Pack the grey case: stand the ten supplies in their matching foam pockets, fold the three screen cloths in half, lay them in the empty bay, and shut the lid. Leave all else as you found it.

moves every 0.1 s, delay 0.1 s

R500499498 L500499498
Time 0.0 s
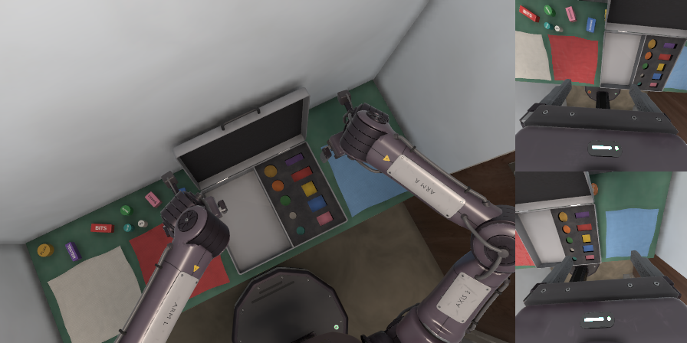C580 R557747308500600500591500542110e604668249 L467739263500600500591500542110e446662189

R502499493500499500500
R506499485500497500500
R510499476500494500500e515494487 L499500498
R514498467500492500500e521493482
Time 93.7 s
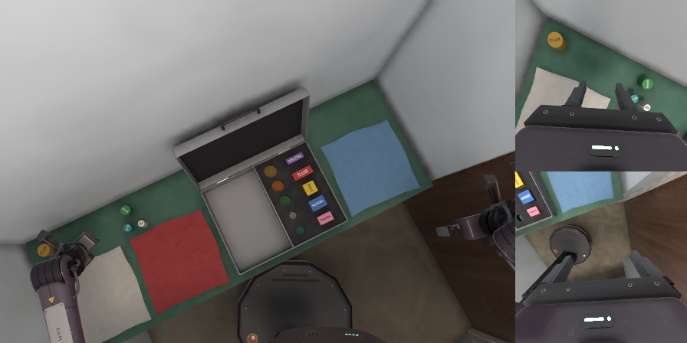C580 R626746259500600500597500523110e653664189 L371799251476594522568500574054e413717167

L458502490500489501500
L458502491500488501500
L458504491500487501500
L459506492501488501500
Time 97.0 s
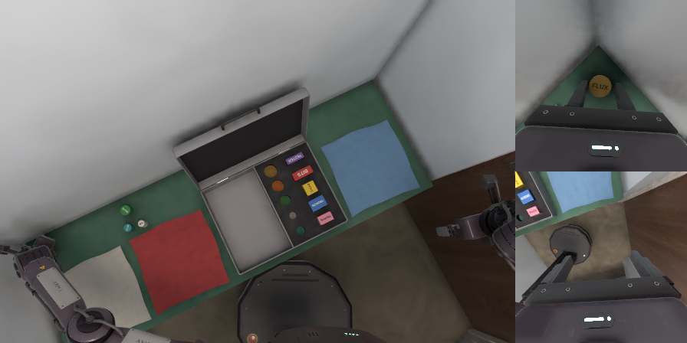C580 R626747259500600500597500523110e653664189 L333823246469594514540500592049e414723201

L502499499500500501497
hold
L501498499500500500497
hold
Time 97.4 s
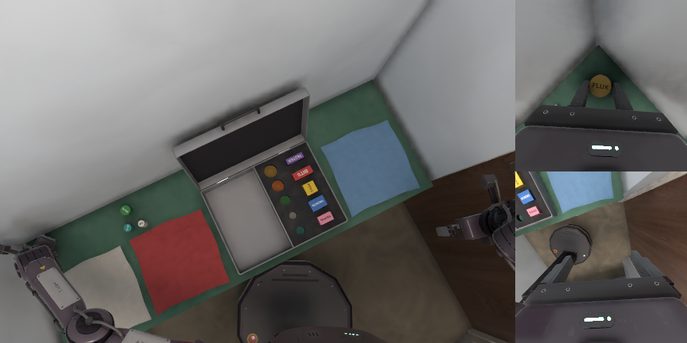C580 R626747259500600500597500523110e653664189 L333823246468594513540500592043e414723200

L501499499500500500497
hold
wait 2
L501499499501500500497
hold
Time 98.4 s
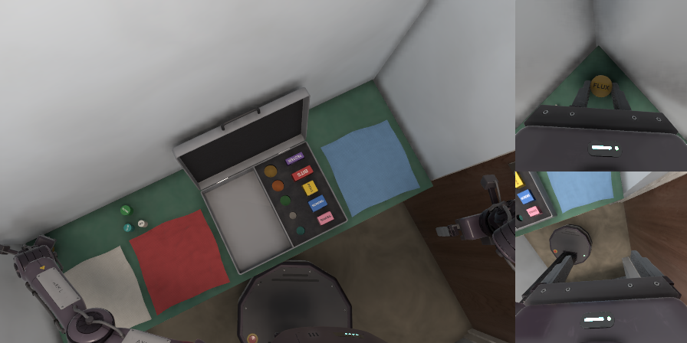C580 R626747259500600500597500523110e653664189 L333823246468594514540500592038e414723201

L505477497
L509466497
L514461497
L524465500500504500500
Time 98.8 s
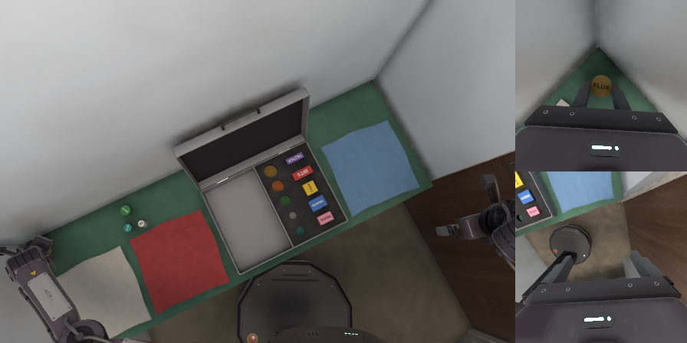C580 R626747259500600500597500523110e653664189 L335815245468594514539500592038e412718193

L534474503500507500500
L540484506500509500500
L543492508500510500500
L545496509500510499500
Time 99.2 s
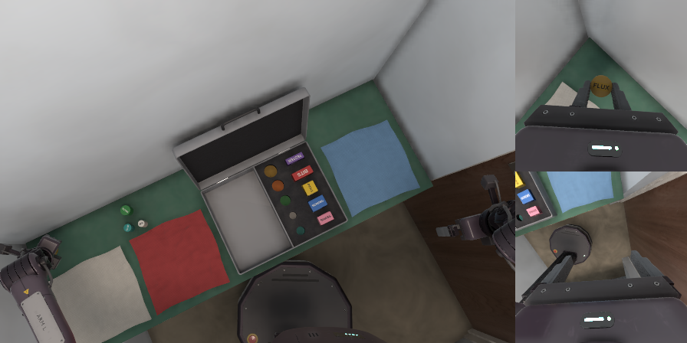C580 R627747259500600500597500523110e653664189 L348803246469594516548500588038e411716177

L545496508500510499500
L545495507500510500500e504502485
L544495507500509500500e503505489
L544495508500509499500
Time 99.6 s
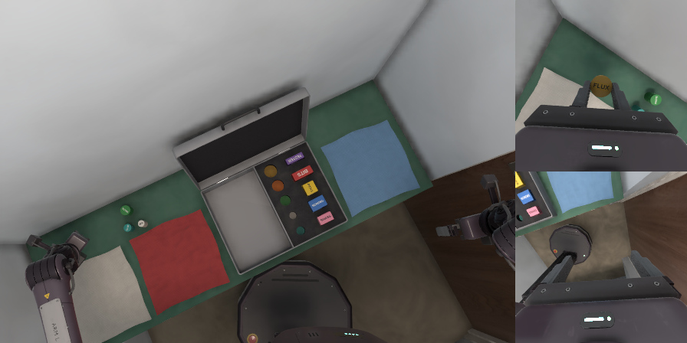C580 R627747259500600500597500523110e653664189 L368801250472594521561500580038e413716168

L544495508500510499500
L545496507500510500500
L545496507500510500500
L544495508500510500500
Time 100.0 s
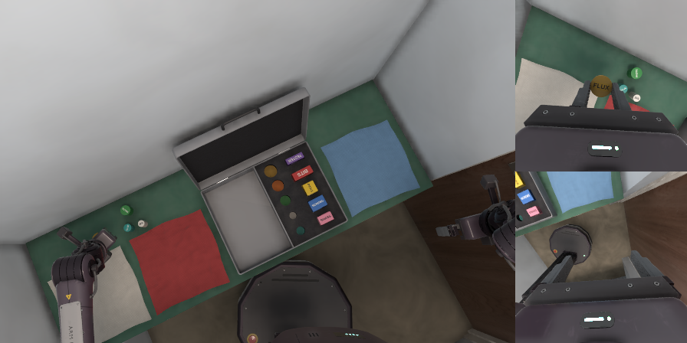C580 R626747259500600500597500523110e653664189 L387800253476594524572500570038e413716165

L544495508500510500500
L545495507500510499500e499502505
L544495507500510499500e498502507
L544495507500510500500e498502511
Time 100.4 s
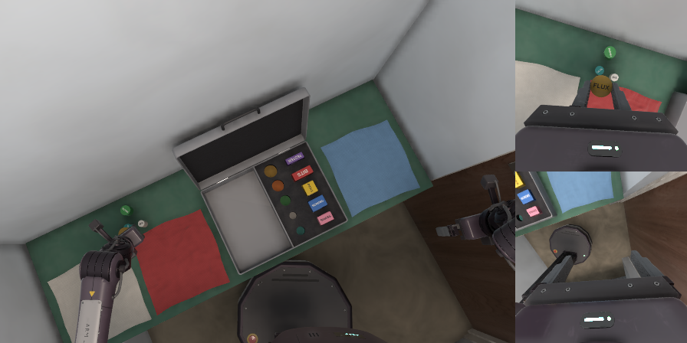C580 R627747259500600500597500523110e653664189 L407798257480594528581500558038e413716166

L545496507500509500500
L545496508500510500500
L544495507500510500500
L544495507500510499500
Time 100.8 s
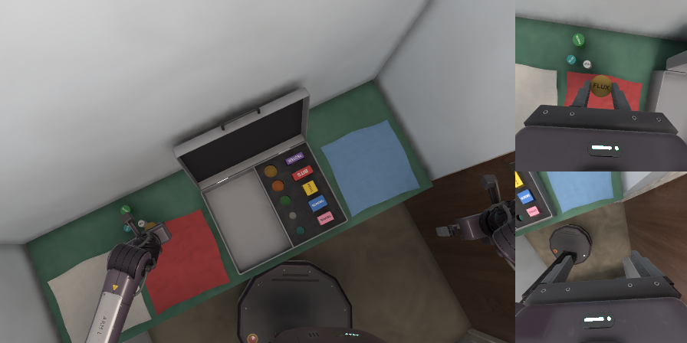C580 R627747259500600500597500523110e653664189 L426796260484594530589501545038e412716171

L544495508500510499500
L544496509500510500500
L543497511500510500500
L542498515500510500500
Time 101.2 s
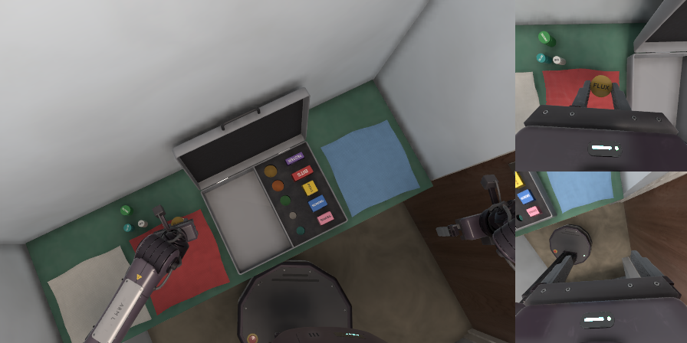C580 R627747259500600500597500523110e653664189 L446795264489594532595500531038e411716183

L540499520500509500500
L538500523501509499500
L537500524501510499500e511496543
L537500524500510500500e515496544
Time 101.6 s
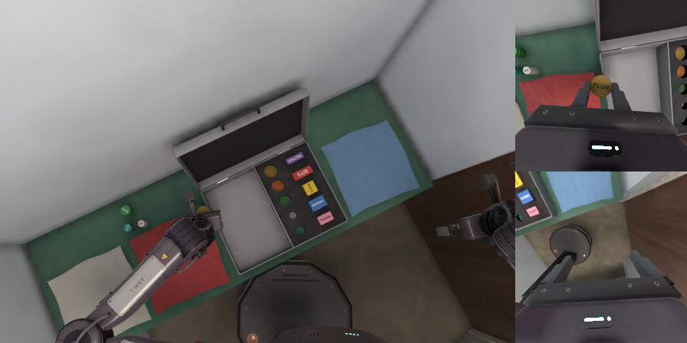C580 R627747259500600500597500523110e653664189 L464795273494594534599500517038e413716201

L536499525500509500500e516498544
L537501524500509500500e520499541
L536501525501510500500
L536501525501510500500
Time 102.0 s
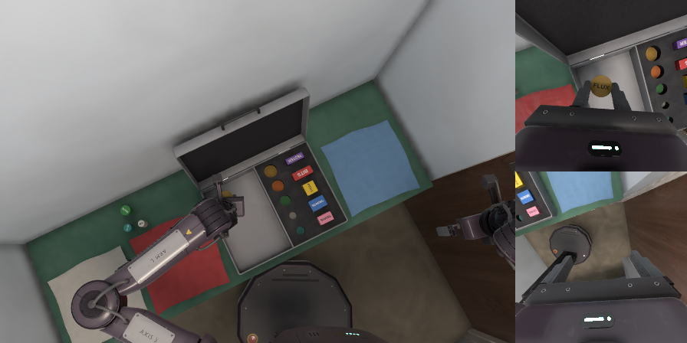C580 R627747259500600500597500523110e653664189 L480795284499594534600500502038e421714220

L537501524500509499500
L537500524500509499500
L536500525501509500500
L535503524501510500500e528498528
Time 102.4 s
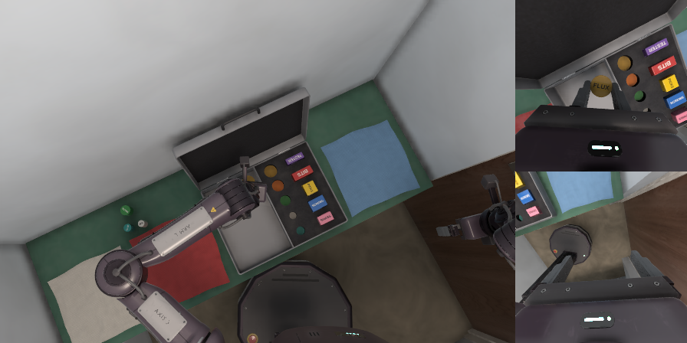C580 R627747259500600500597500523110e653664189 L497796295505594534599499487038e431715235

L534507522500510500500e529500525
L524514516500507500500
L514522509
L504523503
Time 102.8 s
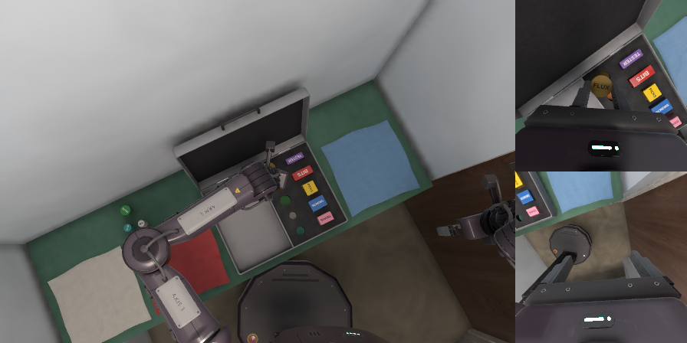C580 R627747259500600500597500523110e654664188 L511800305509594533597500474038e443716245

L500518499
L499511499
L499506499
L499503499
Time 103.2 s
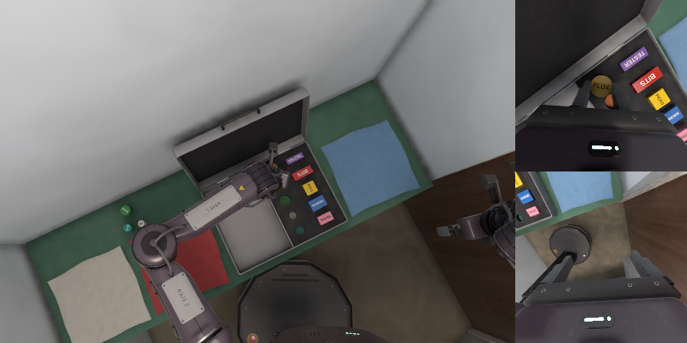C580 R627747259500600500597500523110e654664188 L512808306509594533597500474038e445720246

L499503499
L499502499
L500501498
hold
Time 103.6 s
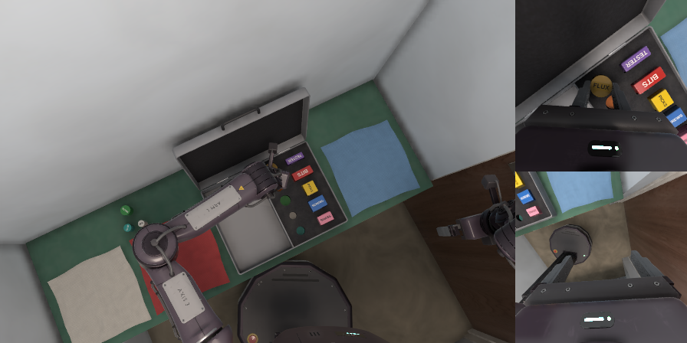C580 R627747259500600500597500523110e654664188 L512810306509594533597500474038e446721246

L500500499
hold
hold
hold
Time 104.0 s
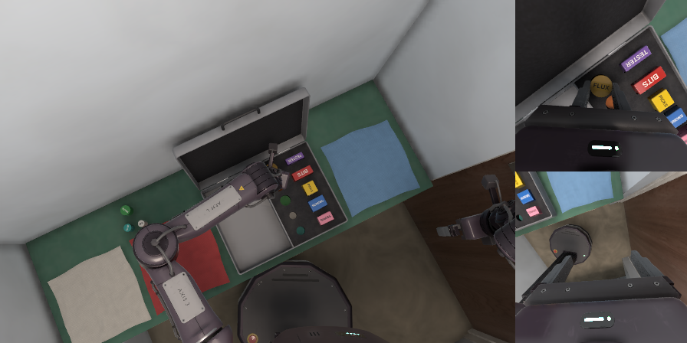C580 R627747259500600500597500523110e654664189 L512810306509594533597500474038e446721246

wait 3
L499499499
L498500499
L497500498
hold
L499499499
hold
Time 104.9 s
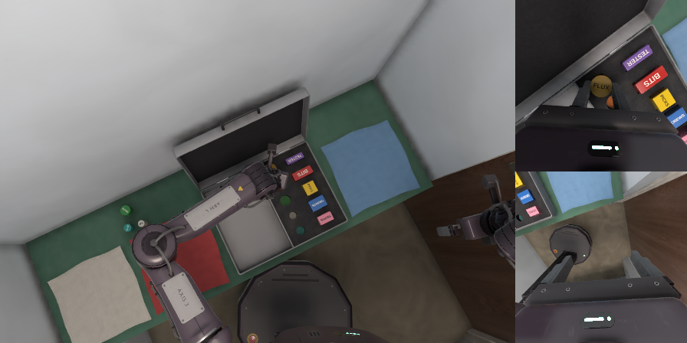C580 R627747259500600500597500523110e654664189 L512810306509594533597500474038e445721246

hold
L500500500
hold
L499500500
L499500499
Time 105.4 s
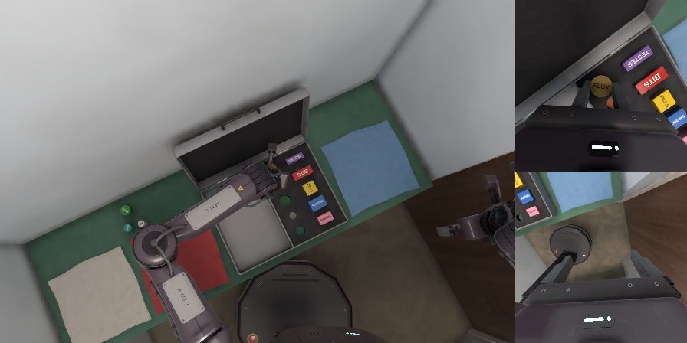C580 R627747259500600500597500523110e654664189 L512811306509594533597500474038e445722246

L499501499
hold
L500500499
L500501499
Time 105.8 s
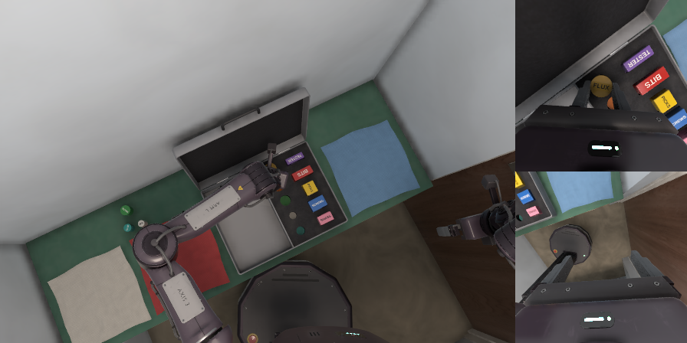C580 R627747259500600500597500523110e654664189 L512811306509594533597500474038e445722246

hold
L499501499
L499502499
L499502498
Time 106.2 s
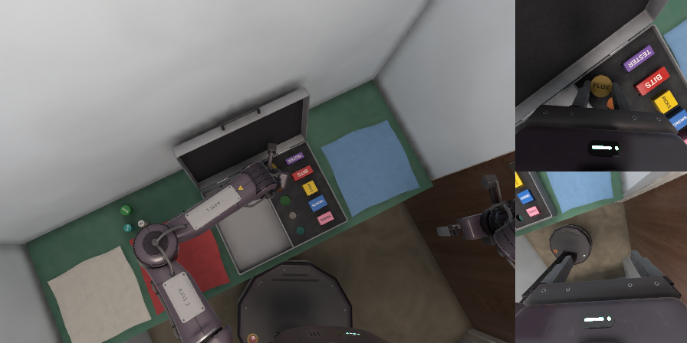C580 R627747259500600500597500523110e654664189 L512812306509594533597500474038e445722246

L499502499
L499503499
L500503499
L500502499
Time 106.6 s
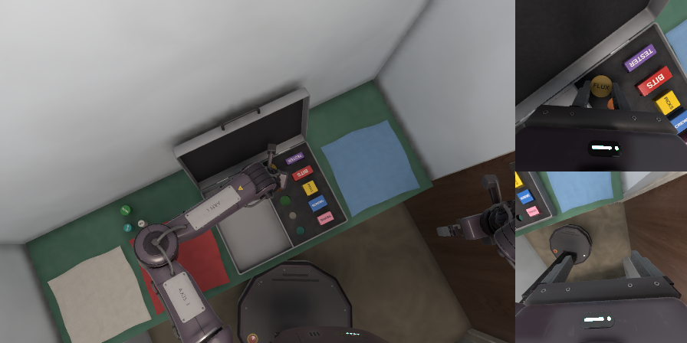C580 R627747259500600500597500523110e654664188 L512813306509594533597500474038e446723246

L499501499
hold
hold
L500500499500500500507
hold
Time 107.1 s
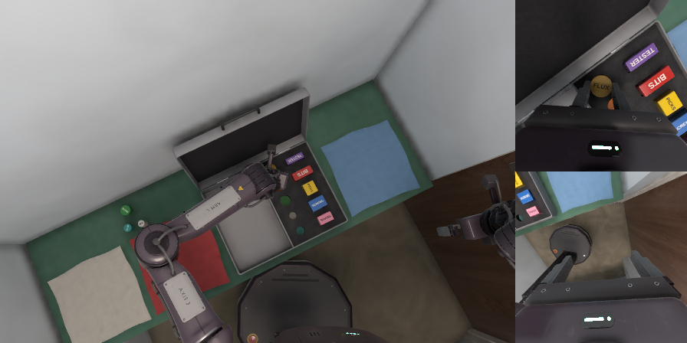C580 R627747259500600500597500523110e654664189 L512814306509594533597500474038e446723246

hold
hold
hold
hold
hold
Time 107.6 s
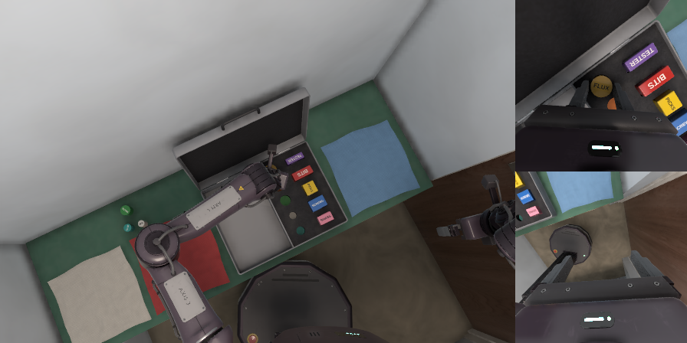C580 R627747259500600500597500523110e654664189 L512814306509594533597500474045e446723246

hold
L499489497
L498478495e496488499
L494468491e490484495
L488465486500499500500e485483491
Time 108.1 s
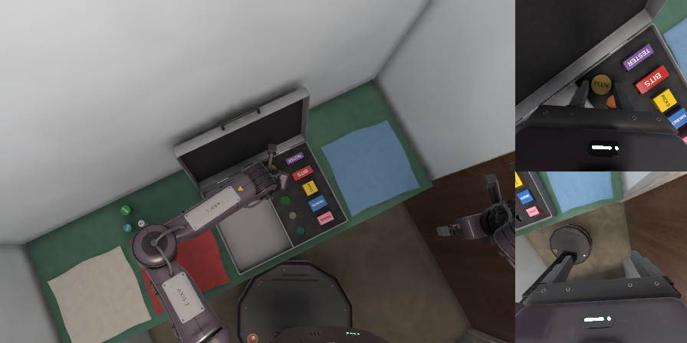C580 R627747259500600500597500523110e654664189 L512810305509594533597500474045e445721245

L479472480500497500500
L470483474499495500500
L465490472499494500500
L464494472499494500500
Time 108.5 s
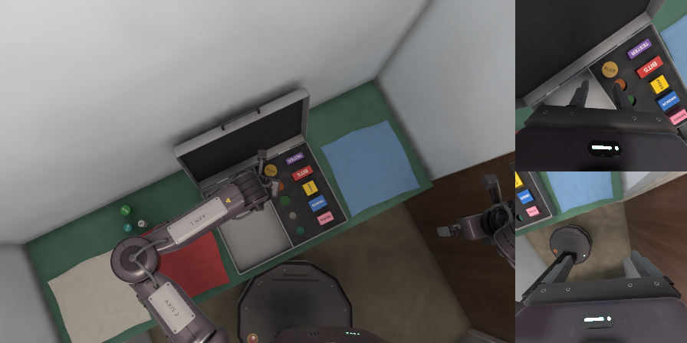C580 R627747259500600500597500523110e653664188 L503798297508594533598500478045e435715238

L465494472499495500500
L465494472499495500500
L465494472499494501500
L465494472499494501500
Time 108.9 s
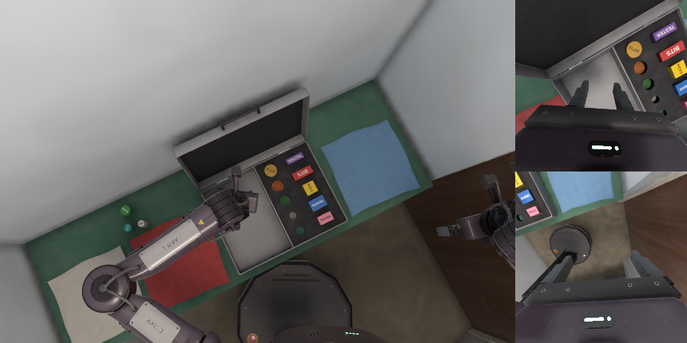C580 R627747259500600500597500523110e653664188 L487795285505594532599499487045e423715223

L465495472499495500500
L464495472499495500500
L463496476499494500500
L461497481499494500500
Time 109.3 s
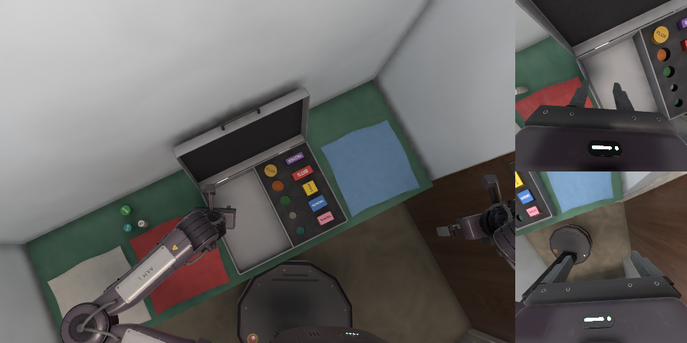C580 R627747259500600500597500523110e653664188 L471793273502595532600500495045e414715204

L458500488499494500500
L456503495499495500500
L456505501499495500500
L457505503499495501500
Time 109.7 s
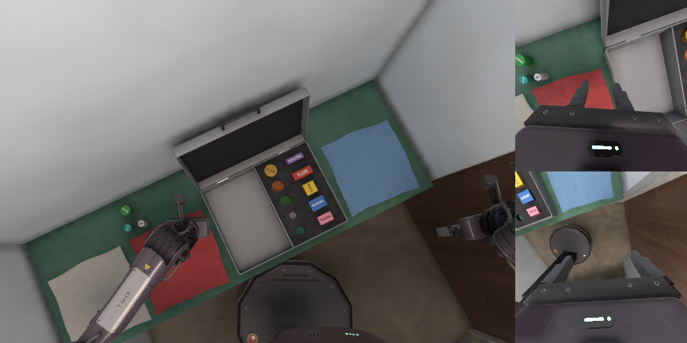C580 R627747259500600500597500523110e653664189 L452793268500595530600499504045e411716187

L457505503499495501500
L456505503499495500500
L456505503500495500500
L457505503500495500500
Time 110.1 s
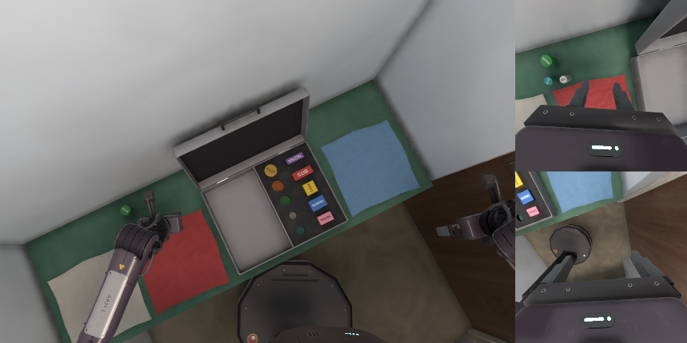C580 R627747259500600500597500523110e653664189 L433796270497596528599500511045e411716182

L457504503499495500500
L457505504499495500500
L457506504499495500500
L458508504499495501500
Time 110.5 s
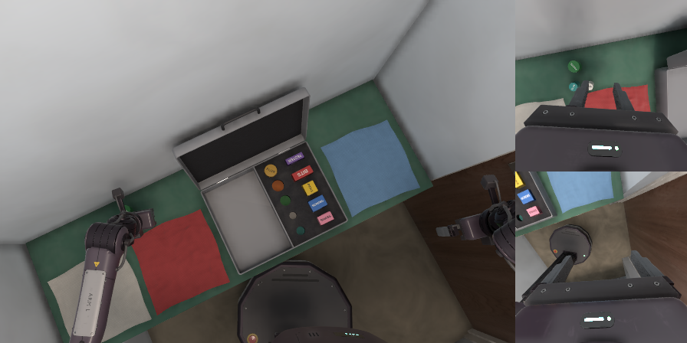C580 R627747259500600500597500523110e653664189 L413798272496596527598499519045e411716181

L465517504499495501500
L474527504
L485531503500498500500
L495530502
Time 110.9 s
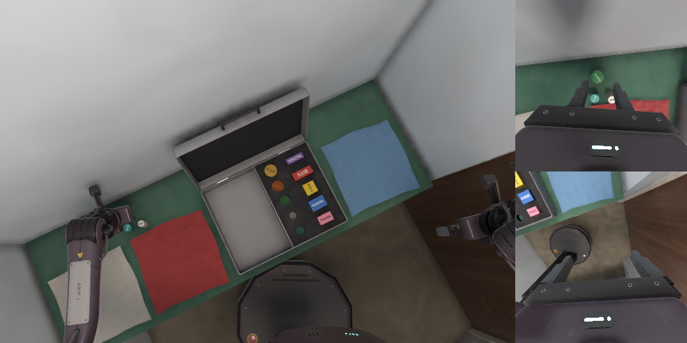C580 R626747259500600500597500523110e653664189 L397807274494597525597500525045e411716187

L500525501
L501518501
L501512500e501500508
L501507500e501499506
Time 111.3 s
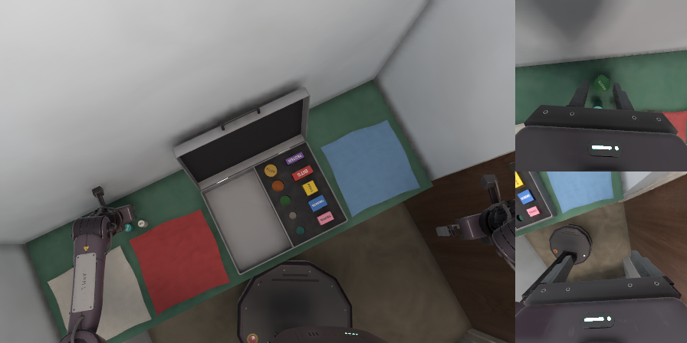C580 R627747259500600500597500523110e653664189 L396818276494597525597499526045e412718192

L501505500e500500505
L501504500e500501504
Le500500503
L501500499
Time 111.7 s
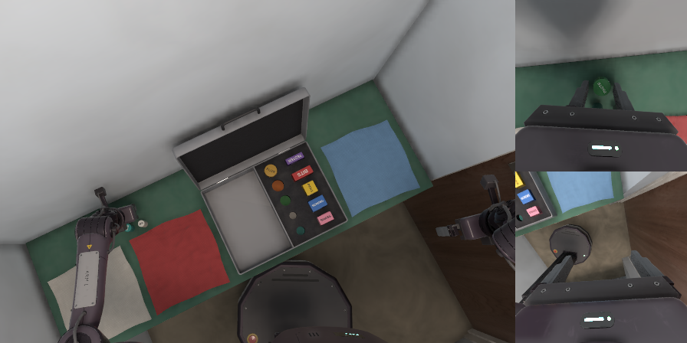C580 R626747259500600500597500523110e653664189 L396822276494597525597500526045e412718194

hold
hold
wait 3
L502499499
hold
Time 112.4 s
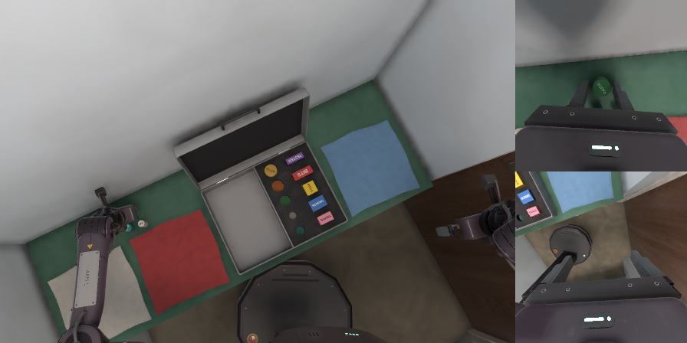C580 R626747259500600500597500523110e653664189 L396822276494597525597500526045e412718194

hold
hold
L501498499500500500497
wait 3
L501499499501500501497
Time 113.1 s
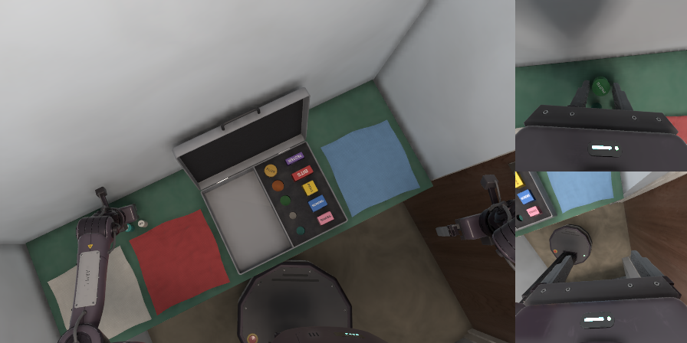C580 R626747259500600500597500523110e653664189 L396822276494597525597499526042e412718194

hold
L500499499500500500497
hold
L501499499500500500497
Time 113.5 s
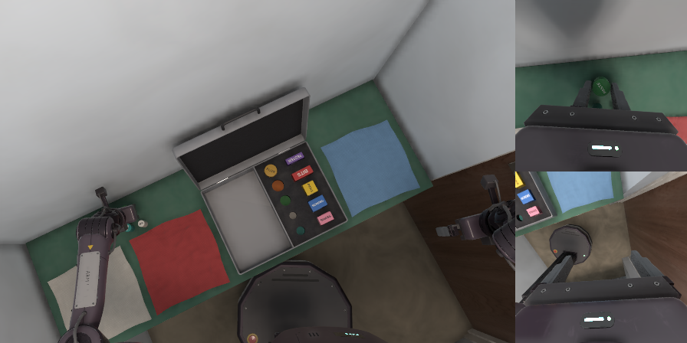C580 R627747259500600500597500523110e653664189 L396822276493596525597500526036e412718194

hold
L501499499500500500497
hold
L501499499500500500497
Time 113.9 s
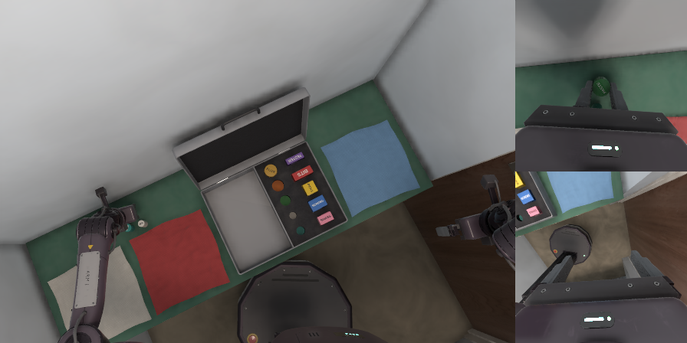C580 R626747259500600500597500523110e653664189 L396822276493597525597500526031e412718194

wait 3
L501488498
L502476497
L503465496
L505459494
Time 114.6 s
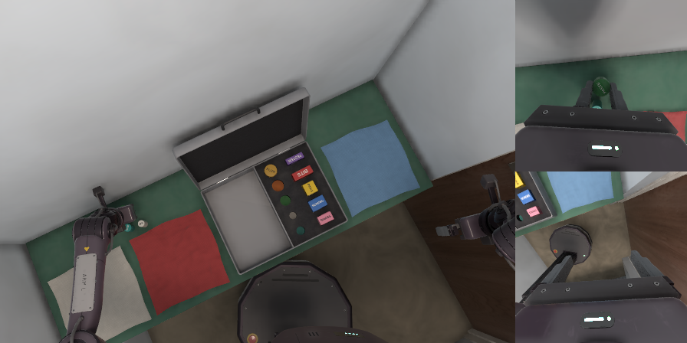C580 R626747259500600500597500523110e653664189 L396815275493597525597500526031e412717191

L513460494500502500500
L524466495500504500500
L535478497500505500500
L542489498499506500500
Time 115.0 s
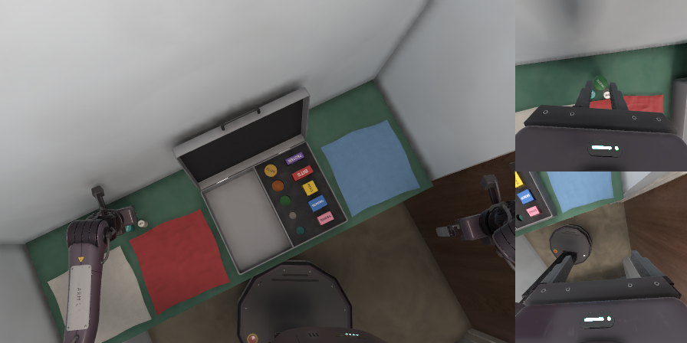C580 R627747259500600500597500523110e653664189 L404799273494596526597500522029e411715184

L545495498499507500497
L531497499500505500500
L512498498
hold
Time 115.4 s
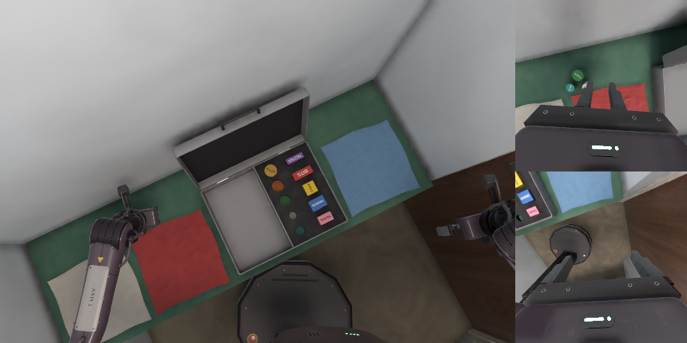C580 R627747259500600500597500523110e653664189 L419797273496597526599500515028e411715183

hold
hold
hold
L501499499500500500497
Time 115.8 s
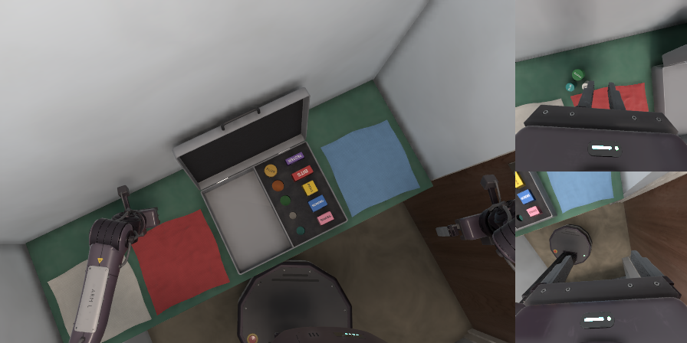C580 R626747259500600500597500523110e653664189 L419797273496597526599500515025e411715183

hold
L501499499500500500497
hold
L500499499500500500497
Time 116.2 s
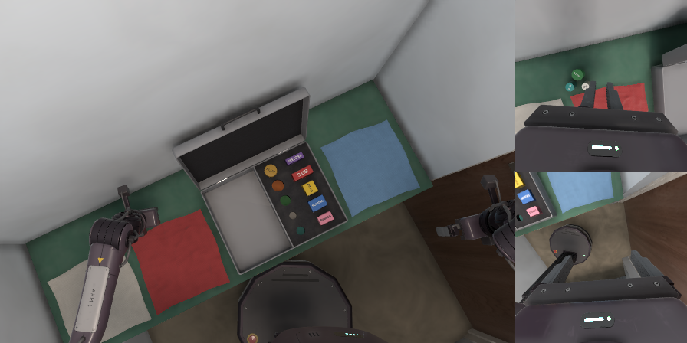C580 R627747259500600500597500523110e653664189 L419797273496597526599500515019e411715183

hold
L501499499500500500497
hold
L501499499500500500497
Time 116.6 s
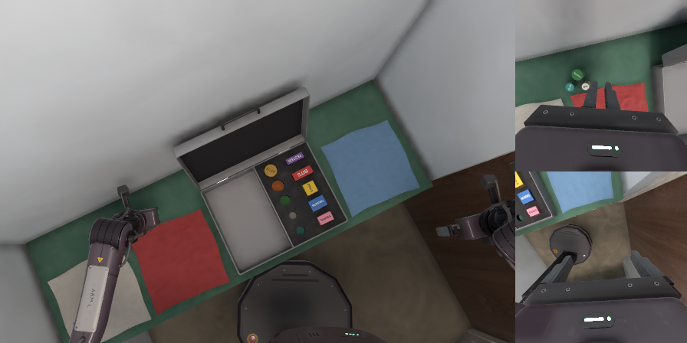C580 R627747259500600500597500523110e653664189 L419797273496597525599500515013e411715183

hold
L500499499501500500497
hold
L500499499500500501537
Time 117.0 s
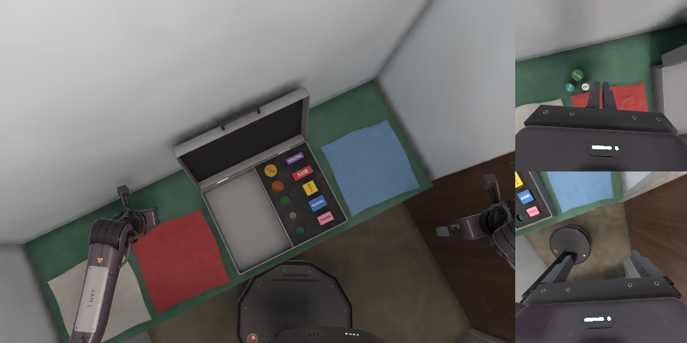C580 R627747259500600500597500523110e653664189 L419797273497597526599500515005e411715183

L497501499499499501500
L491504499499498500500
L485507498499497499500
L480508498498496499500
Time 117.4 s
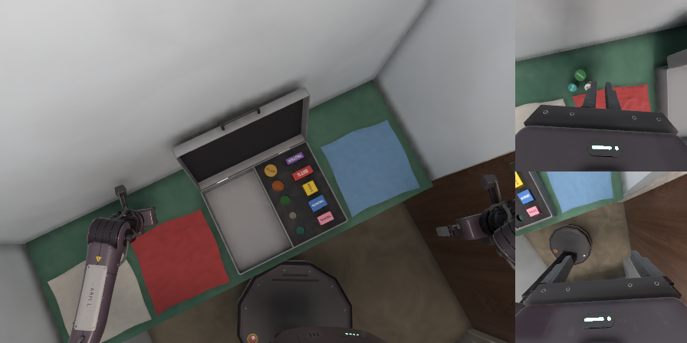C580 R627747259500600500597500523110e653664189 L416799273496597525599500517022e411715184

L478510498498495500500
L478512498498495500500
L481514498498495500500
L485517499
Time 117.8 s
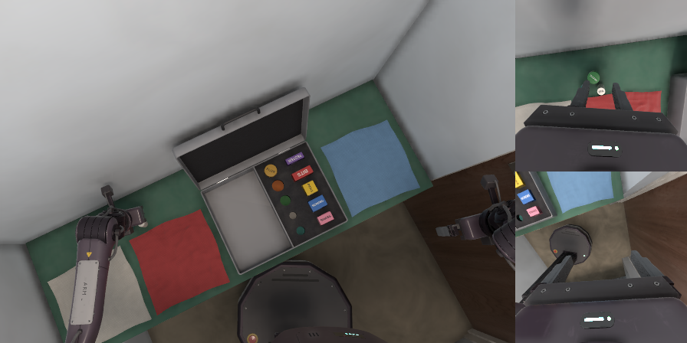C580 R626747259500600500597500523110e653664189 L406804272495598521597500524042e411715186

L491518499
L497517499500499500500
L500514499
L501511499
